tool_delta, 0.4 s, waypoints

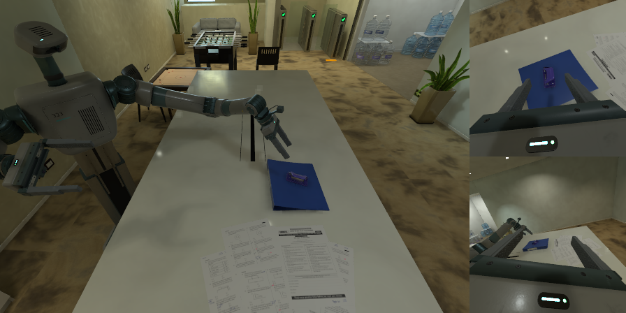R -438 410 453, 99 7 9, 6 36 -93, 128. L 232 645 798, 59 79 -20, -28 -3 -96, 90. Camera 842, -1 65 76, 100 2 0

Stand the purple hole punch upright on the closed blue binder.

R500500501 L500501496500499500500
